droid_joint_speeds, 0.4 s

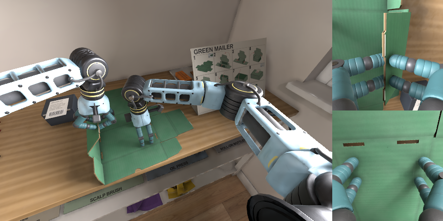R joints 81 25 -85 90 -99 91 64, 487 -67 17, 0 0 -100, -100 0 0, 90, tips 19 -52 132, 19 54 131, -19 54 131, -19 -53 131. L joints 103 17 -97 83 -83 101 157, 490 83 116, -1 24 -97, -5 97 24, 0, tips 19 10 106, 19 -6 109, -19 -6 109, -19 10 108. Torso joints 648. Base. Camera 129 -29 491, 66 -26 -71, -36 -93 0

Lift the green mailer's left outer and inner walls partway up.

[0.00, 0.01, 0.00, 0.01, 0.00, 0.00, 0.01, 0.11, 0.000, -0.012, -0.003, 0.000, 0.010, 0.000, 0.000, 0.010, 0.000, 0.000, -0.009, 0.000, 0.01, 0.08, 0.01, 0.06, 0.00, -0.01, -0.03, 1.00, 0.000, 0.008, 0.003, 0.000, -0.020, 0.027, 0.000, -0.022, 0.027, 0.000, 0.025, 0.015, 0.000, 0.000, 0.000, 0.000]
